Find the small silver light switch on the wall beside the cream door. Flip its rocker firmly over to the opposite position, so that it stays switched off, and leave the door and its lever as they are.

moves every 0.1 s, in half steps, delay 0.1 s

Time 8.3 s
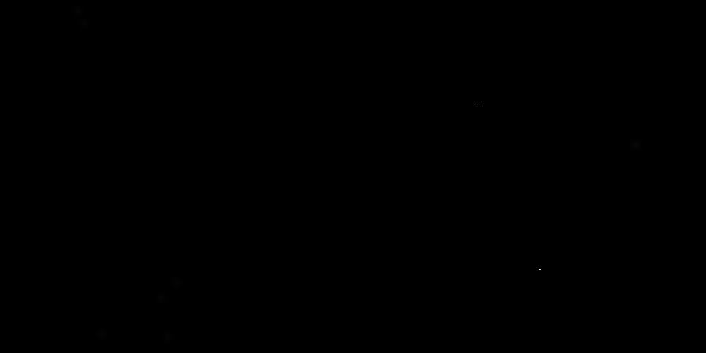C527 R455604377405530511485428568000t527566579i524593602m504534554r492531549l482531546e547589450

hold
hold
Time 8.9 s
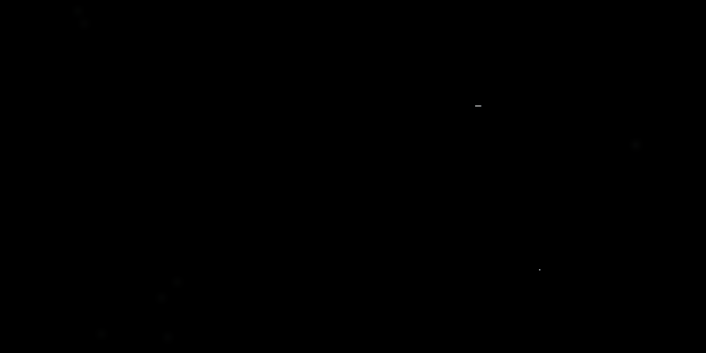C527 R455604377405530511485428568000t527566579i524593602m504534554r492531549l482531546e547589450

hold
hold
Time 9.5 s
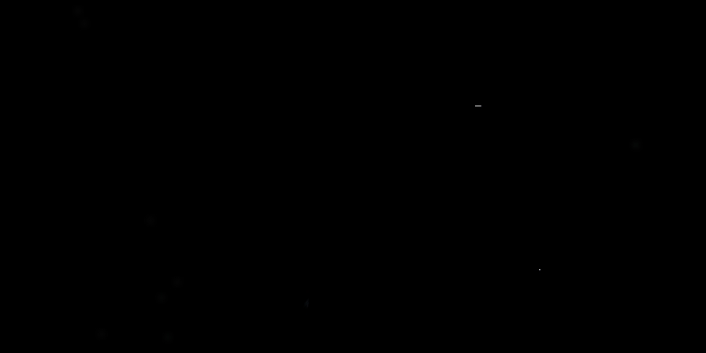C527 R455604377405530511485428568000t527566579i524593602m504534554r492531549l482531546e547589450

hold
hold
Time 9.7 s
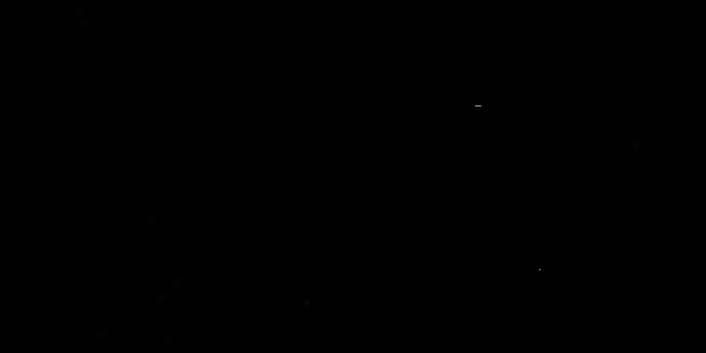C527 R455604377405530511485428568000t527566579i524593602m504534554r492531549l482531546e547589450

hold
hold
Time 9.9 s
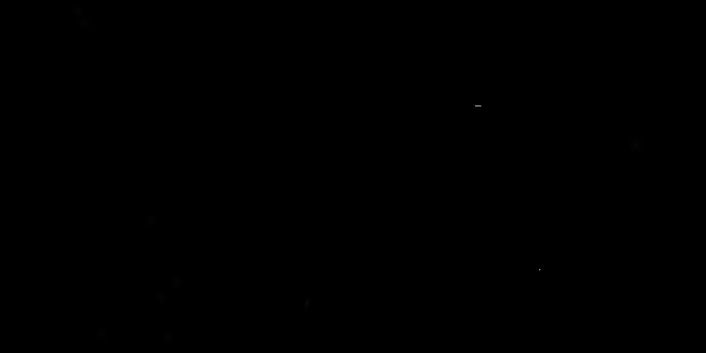C527 R455604377405530511485428568000t527566579i524593602m504534554r492531549l482531546e547589450

hold
hold
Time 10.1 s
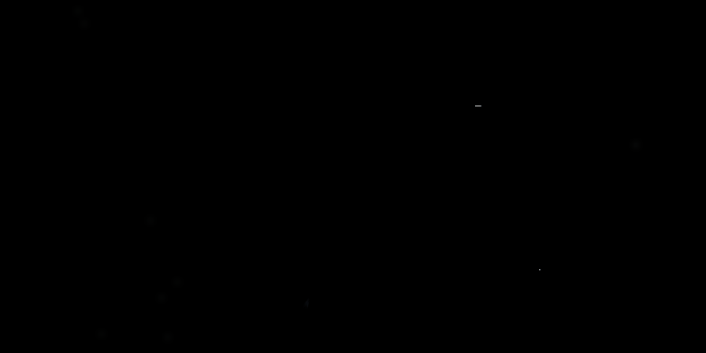C527 R455604377405530511485428568000t527566579i524593602m504534554r492531549l482531546e547589450

hold
hold
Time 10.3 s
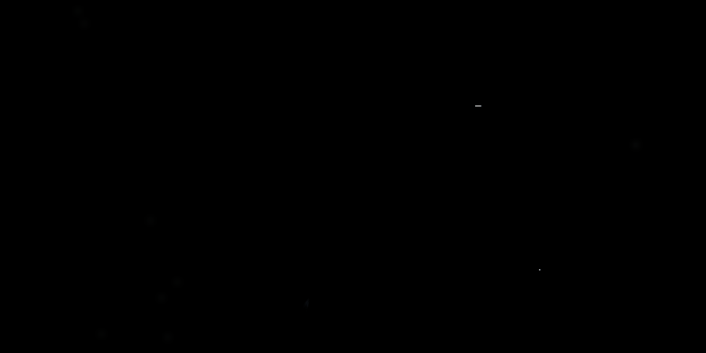C527 R455604377405530511485428568000t527566579i524593602m504534554r492531549l482531546e547589450

done
